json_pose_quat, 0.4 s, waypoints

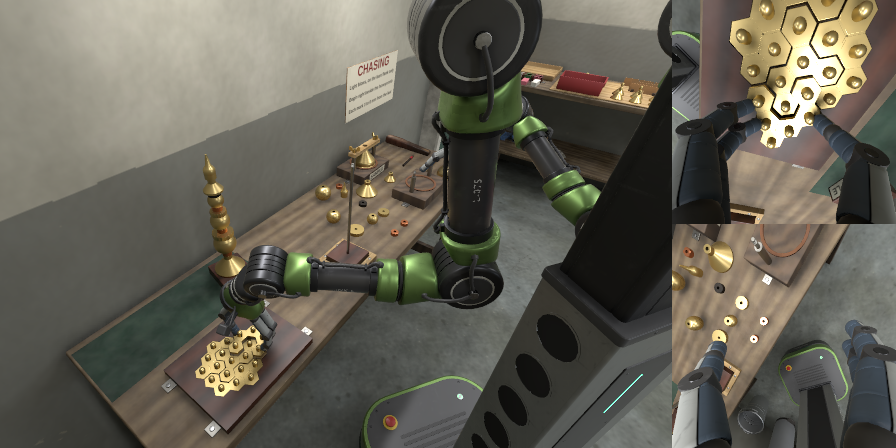R 474 -121 213, 32 6 -95, -32 -93 -17, 126, tips 0 -75 146, 12 74 147, -12 74 147. L 222 510 46, 0 -2 -100, 66 75 -1, 60, tips 0 41 146, 12 -39 147, -12 -32 147. Base. Camera -292 504 736, 74 -27 -61, -33 -94 2
{"right": {"position": [0.474, -0.121, 0.213], "rotation": [0.057, -0.971, 0.175, -0.153], "gripper": 0.126, "thumb": [0.000, -0.075, 0.146], "index": [0.012, 0.074, 0.147], "middle": [-0.012, 0.074, 0.147]}, "left": {"position": [0.222, 0.510, 0.046], "rotation": [0.003, 0.351, 0.936, -0.008], "gripper": 0.060, "thumb": [0.000, 0.041, 0.146], "index": [0.012, -0.039, 0.147], "middle": [-0.012, -0.032, 0.147]}, "base": [0.000, 0.000, 0.000]}

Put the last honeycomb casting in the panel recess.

{"right": {"position": [0.473, -0.122, 0.214]}, "left": {"position": [0.222, 0.511, 0.038], "rotation": [0.011, 0.351, 0.936, -0.012], "gripper": 0.045, "thumb": [0.000, 0.022, 0.143], "index": [0.012, -0.025, 0.145], "middle": [-0.012, -0.018, 0.144]}, "base": [-0.001, 0.000, 0.000]}
